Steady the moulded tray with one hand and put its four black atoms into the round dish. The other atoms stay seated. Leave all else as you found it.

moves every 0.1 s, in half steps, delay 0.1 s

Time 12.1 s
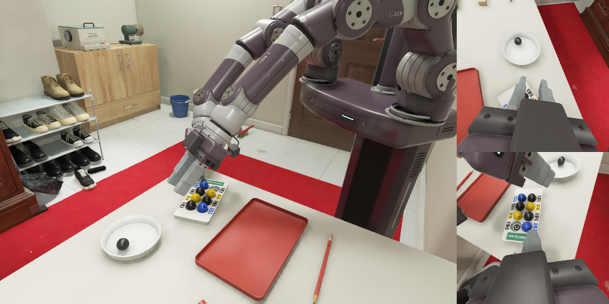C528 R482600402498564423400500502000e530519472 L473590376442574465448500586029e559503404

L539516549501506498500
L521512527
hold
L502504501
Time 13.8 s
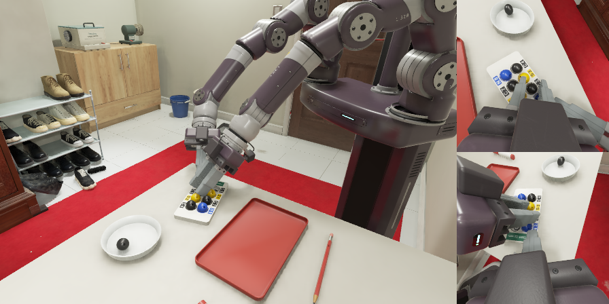C528 R482600402498564423400499502000e530519472 L482600387441574468452500588029e565508409

L503502500500500500497
L503502500500500500497
L502502501500500500497
L500502500500500500497
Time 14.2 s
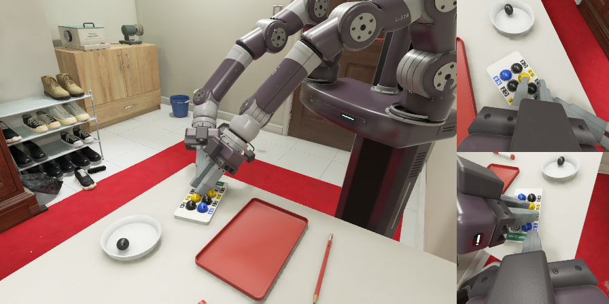C528 R482600402498564423400499502000e530519472 L482600387441574468452500588023e564508409

hold
L503502500500500500497
L502496501
L502484501
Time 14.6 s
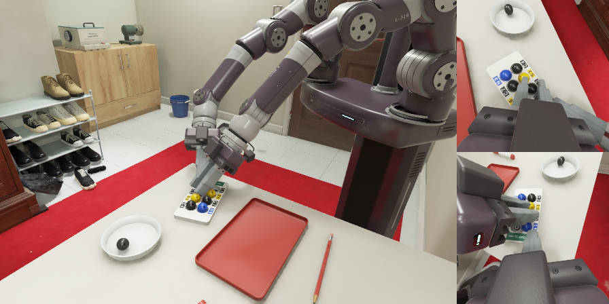C528 R482600402498564423400500502000e530519472 L482600387442574468452500588022e564508409

L496468495499498502500
L489456488499496502500
L473458472500494500500
L453472452501494498500
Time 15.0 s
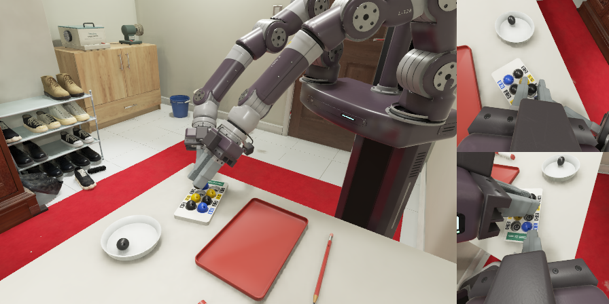C528 R482600402498564423400499502000e530519472 L480592386441574466450500587022e565504409

L440488436500492500500
L436498431500492500500
L436502431500492500500
L434504430499492502500
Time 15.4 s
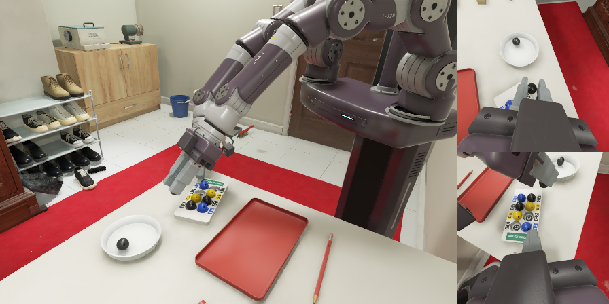C528 R482600402498564423400499502000e530519472 L467590373444575464446500584022e554503403

L435504433499492502500
L433506431499492502500
L440508439499494502500
L456510452499494502500
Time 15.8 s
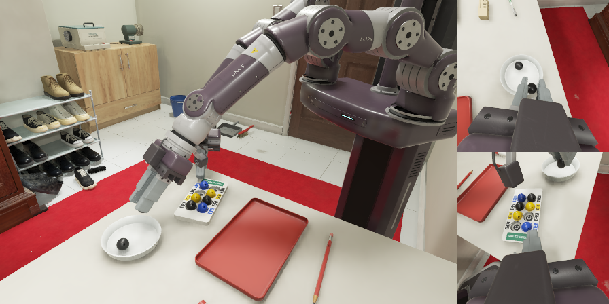C528 R482600402498564423400499502000e530519472 L454591358447575461441500581022e543511396

L472508471
L488504486
hold
hold
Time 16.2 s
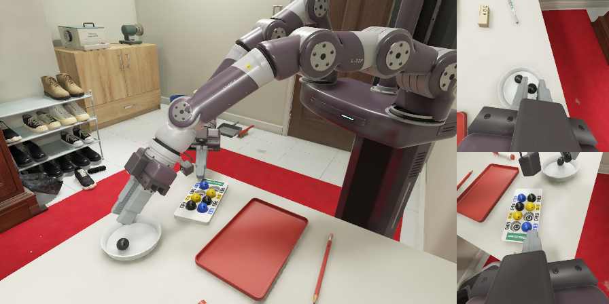C528 R482600402498564423400499502000e530519472 L449592353447575459439500579022e540520392

hold
L500518503
L502532504
L503534502
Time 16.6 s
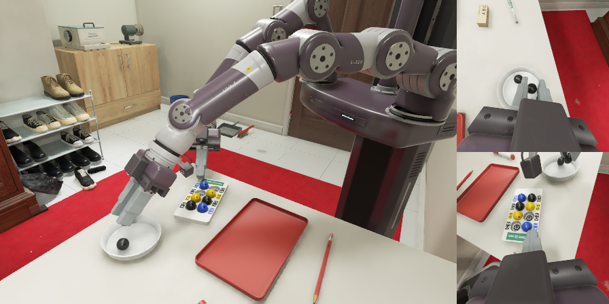C528 R482600402498564423400499502000e530519472 L448594353447574459439500579022e540521392

L502526501
L502516501
L502512501500500500504
hold
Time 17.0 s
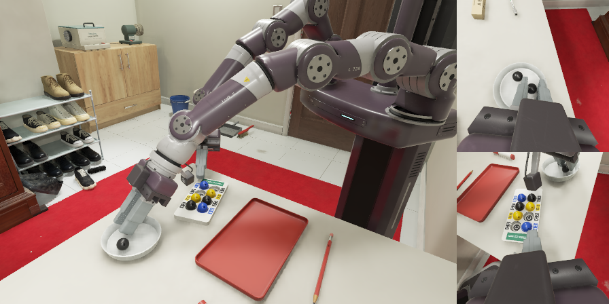C528 R482600402498564423400499502000e530519472 L449599353447574459439500579022e540526392

L502500501
L502488501
L505472503
L518458510500502500500
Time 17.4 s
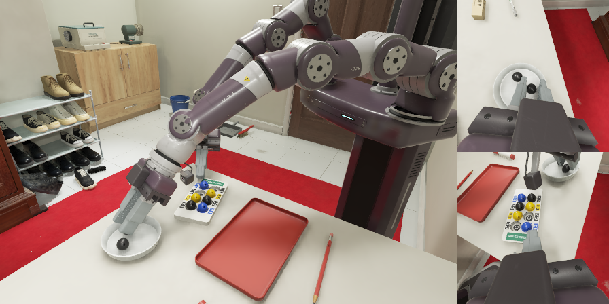C528 R482600402498564423400499502000e530519472 L448598353447574459439500579026e540526392

L534454521500506500503
L560466540500508500500
L584484554500508500500
L597498563501510498500
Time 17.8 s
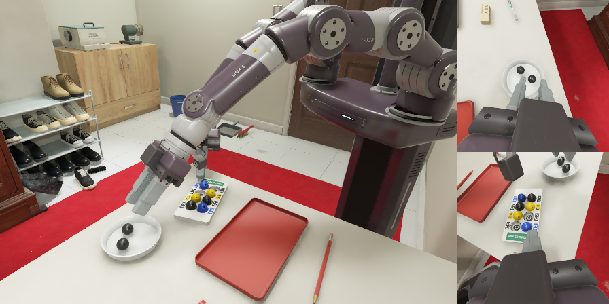C528 R482600402498564423400500502000e530519472 L457589359445574461443500582029e544511394

L601506565501510498500
L601514565501508498500
L596520562501508498500e573484532
L577522551501508498500
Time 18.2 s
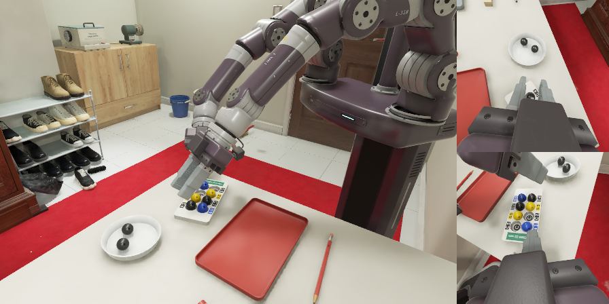C528 R482600402498564423400500502000e530519472 L477590372442574465448500586029e559502401

L557520537501506498500
L531514519
L513508506500502497500
hold
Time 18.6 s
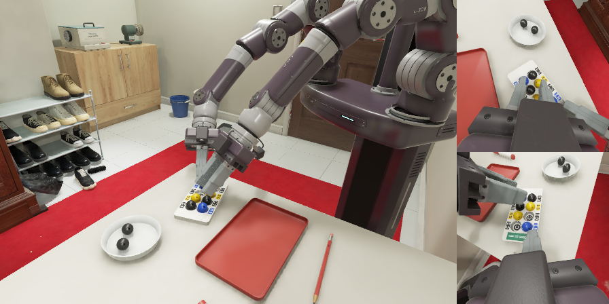C528 R482600402498564423400500502000e530520472 L486593379441574467451500587029e570502405

hold
L502518501
L502532501
L503534500
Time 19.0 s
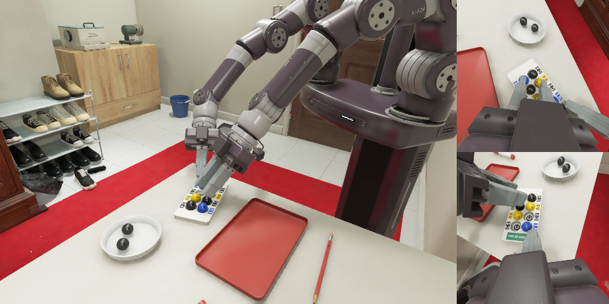C528 R482600402498564423400500502000e530520472 L486595379442574467452500588029e569503405

L502524501
L502518501
L502510501
hold
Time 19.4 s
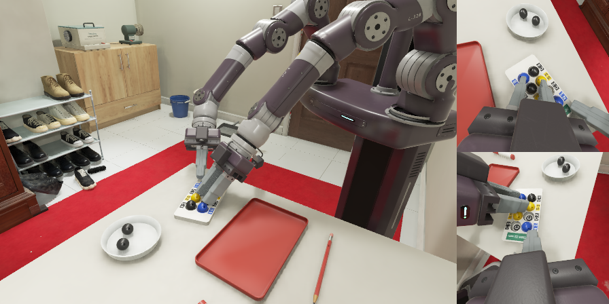C528 R482600402498564423400499502000e530519472 L486599379442574467452500588029e569508405

L503504500
hold
L500502500500500500497
hold
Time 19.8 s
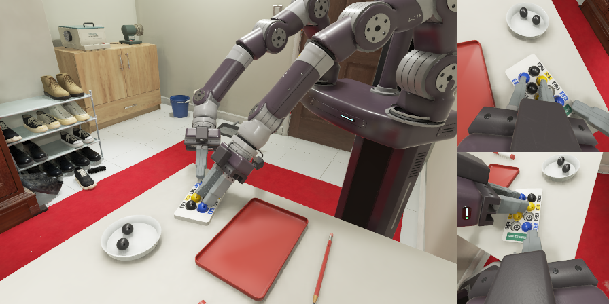C528 R482600402498564423400499502000e530519472 L487600379442574467452500588029e569508405

L502502501500500500497
L502502501500500500497
L502502501500500500497
L502502501500500500497
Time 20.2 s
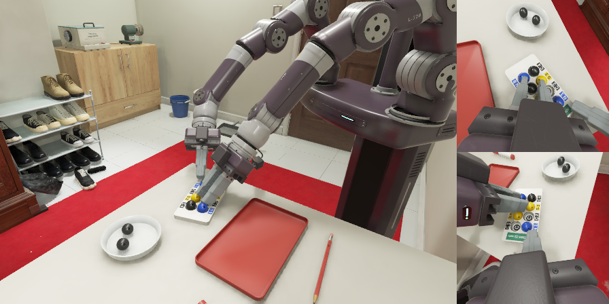C528 R482600402498564423400500502000e530519472 L486600379442574467452500588023e569508405

hold
L500500500500500500497
L501498498
L503488500
L501474498
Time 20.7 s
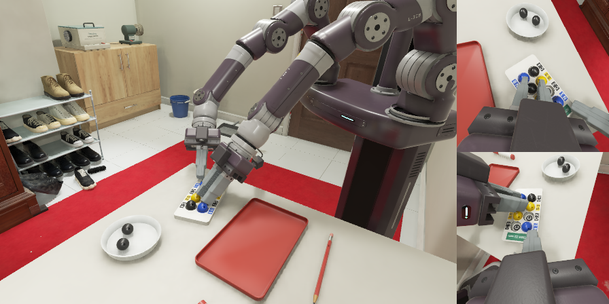C528 R482600402498564423400500502000e530519472 L486599379442575468452500588022e568508405

L488460489499496502500
L477456474500494500500
L456468452500492500500
L436484431500492500500
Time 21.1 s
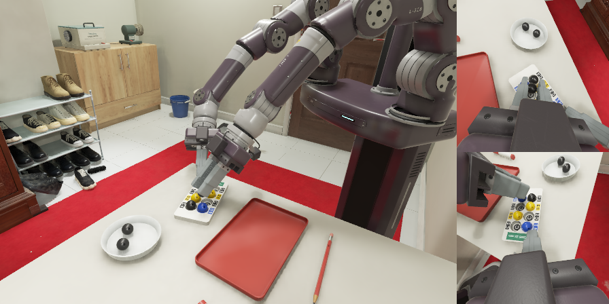C528 R482600402498564423400499502000e530520472 L483591375442574466449500586022e567502404

L427498422500490500500
L424502420500490500500
L426506421499490502500
L429508424499490502500
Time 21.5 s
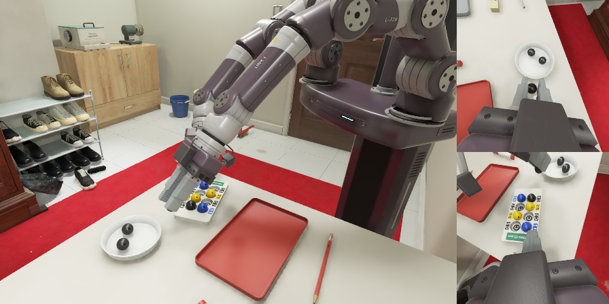C528 R482600402498564423400499502000e530519472 L468591359445575462443500582022e553503396

L441510437499492502500
L458510456499494502500
L477504477
hold
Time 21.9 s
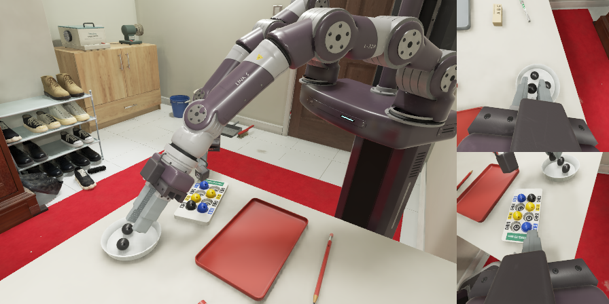C528 R482600402498564423400499502000e530519472 L457592347448575459439500579022e543512389

L500500500
hold
L500504500
L500518500
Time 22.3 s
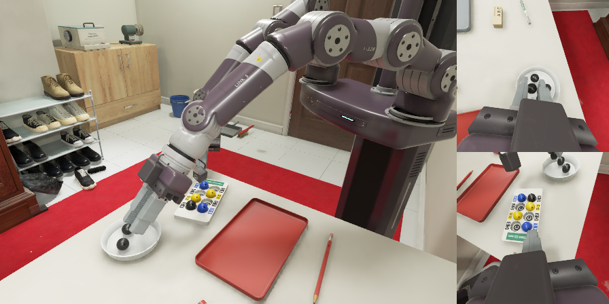C528 R482600402498564423400499502000e530519472 L456592347447574459439500579022e543513389

L500530500
L500532500
L502526501
L502518501
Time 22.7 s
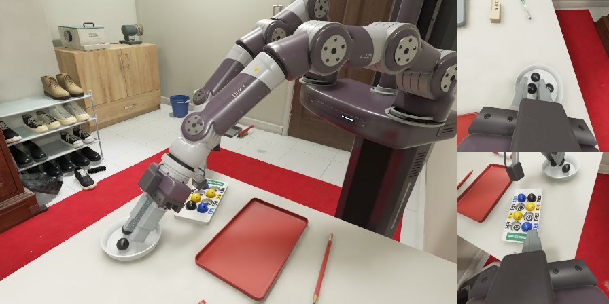C528 R482600402498564423400499502000e530519472 L456597346447574459439500579022e542517388

L502512501500500500504
hold
L502498501
L503486502
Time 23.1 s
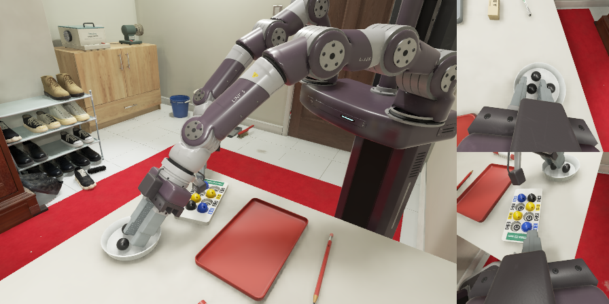C528 R482600402498564423400499502000e530519472 L456599346447574459439500579026e542519388

L505472503500502500500
L514458515500504500500
L529454532500506500503
L548468560500510500500
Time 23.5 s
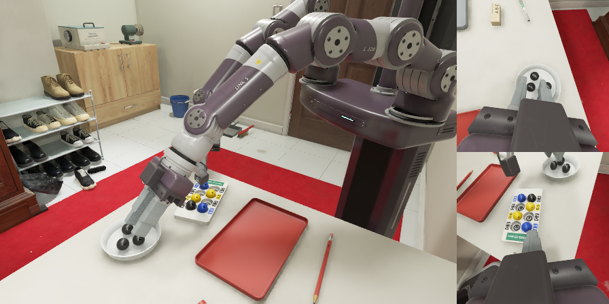C528 R482600402498564423400500502000e530519472 L457593348446574460440500580026e543514389

L565488582500512500500
L577506593500512500500
L576518590501512498500
L561522574501510498500
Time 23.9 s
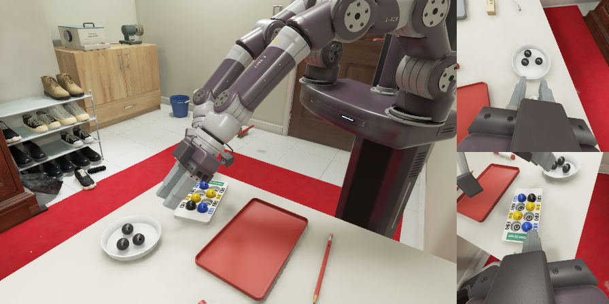C528 R482600402498564423400500502000e530519472 L470590365442573464447500585029e553503396

L544520553501508498500e530494523
L525514527
L511510512501502498500
hold
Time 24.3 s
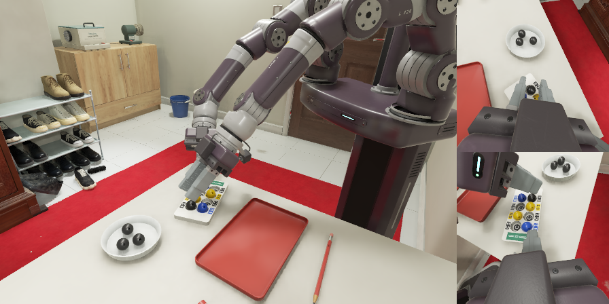C528 R482600402498564423400500502000e530519472 L478593374441574467451500587029e561503402

hold
L501514498
L501528498
L501532498
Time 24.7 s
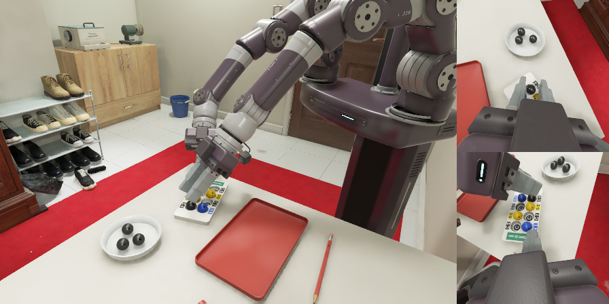C528 R482600402498564423400499502000e530519472 L478595374441574467451500587029e561504402

L500524500
L502518501
L502512501
hold
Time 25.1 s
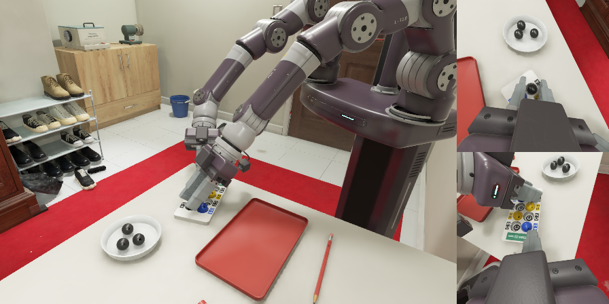C528 R482600402498564423400499502000e530519472 L478599374442574467451500587029e560508402

hold
hold
L502502501500500500497
hold
L502502501500500500497
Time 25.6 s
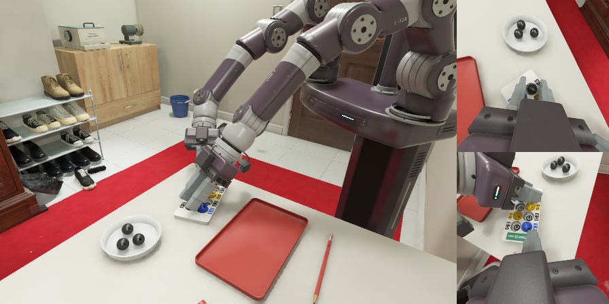C528 R482600402498564423400499502000e530519472 L478600374441574467451500587026e560509402

hold
L502500501500500500497
hold
L501494498500500500497
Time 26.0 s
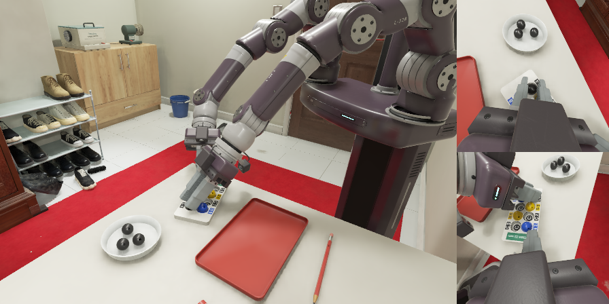C528 R482600402498564423400500502000e530519472 L478600374442574467451500587022e560509402

L501484498
L498470496500498500500
L490456490500494500500
L475458473500492500500
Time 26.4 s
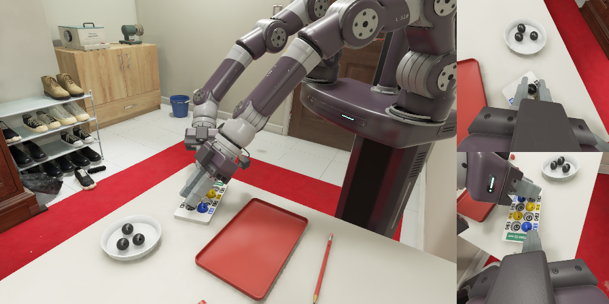C528 R482600402498564423400500502000e530519472 L477596373442574467451500587022e560506402

L454476451500490500500
L440496436500488500500
L434508430500486500500
L440512439499488502500
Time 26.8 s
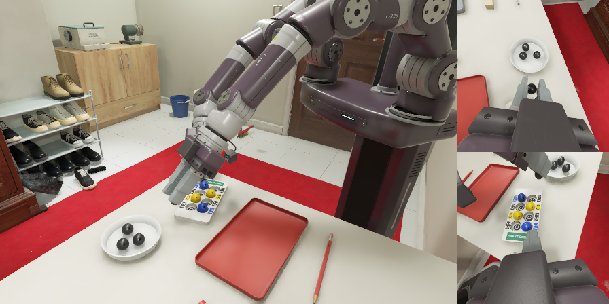C528 R482600402498564423400499502000e530519472 L469590364444575463445500584022e552502397

L454512454499492502500
L472506471499494502500
L488502486
hold
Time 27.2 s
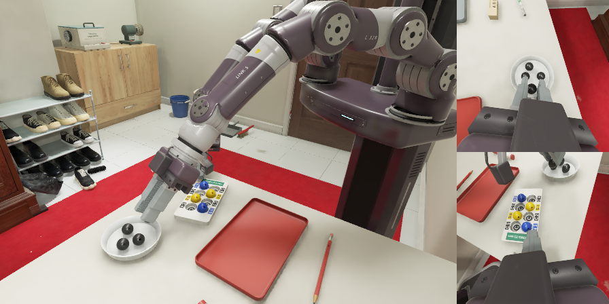C528 R482600402498564423400499502000e530519472 L459592354447575460439500579022e544509393

hold
hold
L503518502
L503532502
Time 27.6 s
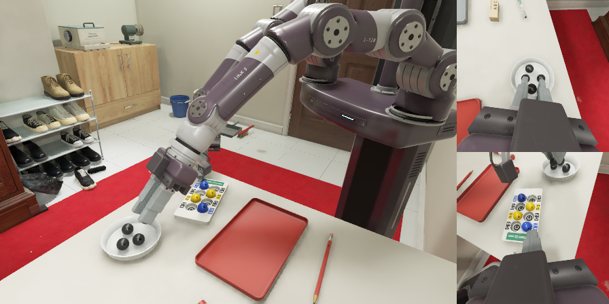C528 R482600402498564423400499502000e530519472 L458592354447574459439500579022e544510392

L503536502
L502526501
L502518501
L502510501500500500504
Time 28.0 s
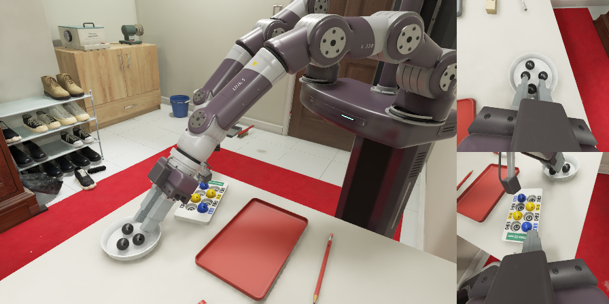C528 R482600402498564423400499502000e530519472 L459598354447574459439500579022e543515392

hold
R504506501 L502502501
R504494501 L502488501
R503478502 L503472502
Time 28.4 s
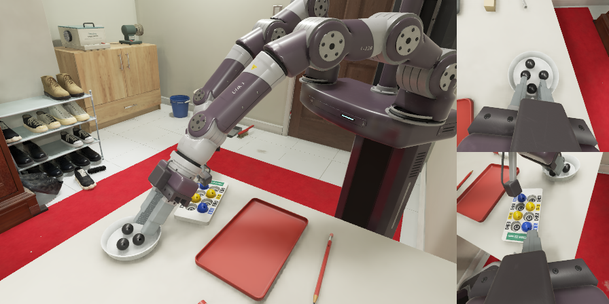C528 R482600402498564423400500502000e530519472 L458599354447574459439500579026e543516392

R502456504 L506452502
R506440509 L511438505
R510428521 L521428512
R511426532500500500540 L531428519500500500534
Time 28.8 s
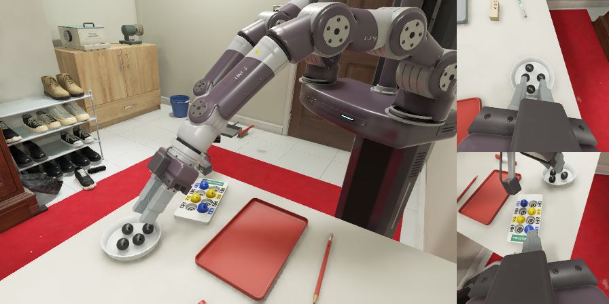C528 R483592403498564423400500502000e532513473 L459590354447574459439500579026e545508393

R513432541500500500540 L540434523
R516444543498498499540 L542446524
R514462536500498497520 L537462521
R508476527 L527478517
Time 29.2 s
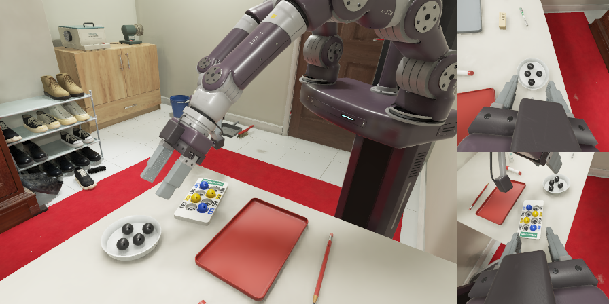C528 R485578410498564423400499503056e537501479 L466576358447574459439500579060e552494396

R505490513 L516492509
R504498505
hold
hold
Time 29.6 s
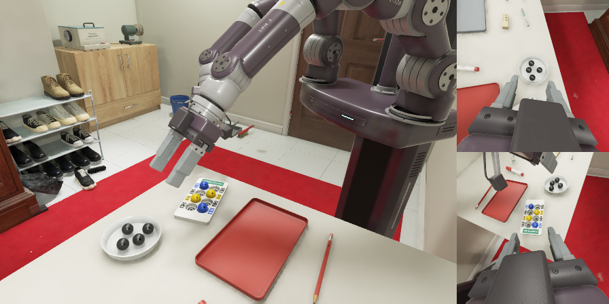C528 R486575414499564423400500502060e539498481 L469573360447574459439500579060e554490397

hold
hold
hold
L504500501
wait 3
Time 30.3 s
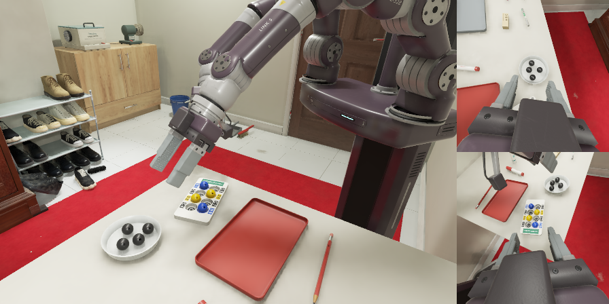C528 R486575414499564423400500502060e539498481 L469573360447574459439500579060e555489397

L502502501
hold
hold
hold
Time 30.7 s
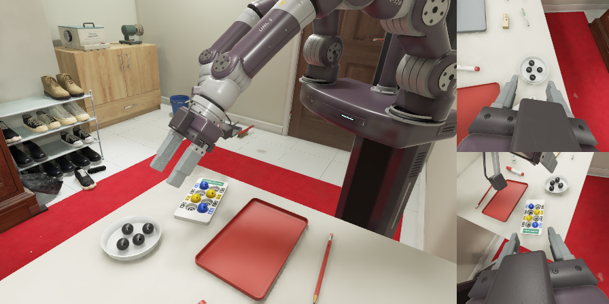C528 R486575414499564423400500502060e539498481 L469573360447574459439500579060e555489397

hold
hold
hold
hold
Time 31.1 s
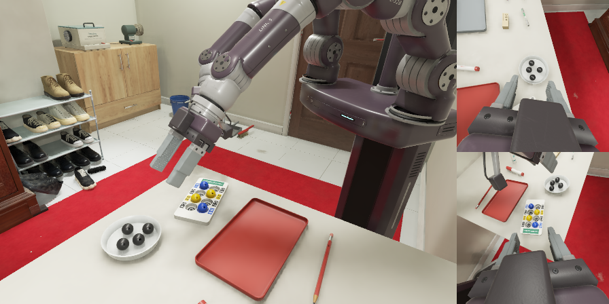C528 R486575414499564423400500502060e539498481 L469573360447574459439500579060e554489397

done
